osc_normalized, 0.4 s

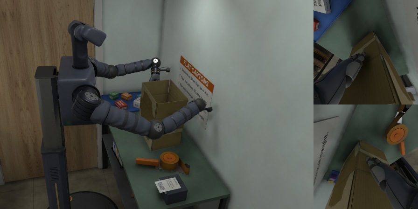R 599 69 265, -17 98 -13, -29 -18 -94, 28, tips 55 104 74, 27 143 96, 4 152 103, -18 142 100, -39 121 88. L 540 294 265, 8 -99 -14, 29 -11 95, 30, tips 55 -104 74, 27 -143 97, 5 -154 102, -17 -145 97, -39 -121 88. Base. Camera 75 -1348 1153, 23 84 -50, 97 -22 8

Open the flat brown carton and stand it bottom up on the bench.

[0.028, -0.213, -0.006, 0.000, 0.000, 0.000, 0.51, 0.000, 0.000, 0.000, 0.000, 0.000, 0.000, -0.005, 0.008, -0.003, 0.001, 0.033, -0.027, 0.000, 0.000, 0.000, -0.022, 0.210, -0.007, -0.006, 0.007, -0.006, 0.52, 0.000, 0.000, 0.000, 0.001, -0.021, -0.026, 0.000, 0.000, 0.000, 0.000, 0.000, 0.000, 0.000, 0.000, 0.000, 0.000, 0.000, 0.000]
